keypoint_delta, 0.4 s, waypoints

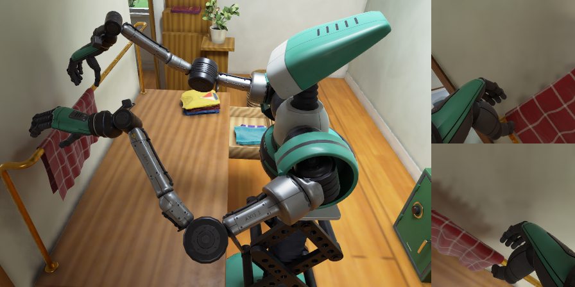R -417 448 946, -7 100 0, -100 -7 4, 47, tips 15 16 124, 21 78 125, 4 78 125, -12 79 121, -28 80 109. L -413 465 655, -71 70 3, 70 71 -4, 48, tips 15 -15 125, 21 -78 126, 4 -78 126, -13 -79 122, -27 -80 109. Base. Camera 1737, 1 59 81, 100 -2 0

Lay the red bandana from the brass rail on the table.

R492542502493500500502500500t500501500i500500500m500500500r500500500l500500500 L478534502488494499489480499t500501500i500500500r500500500l500500500 B500500500
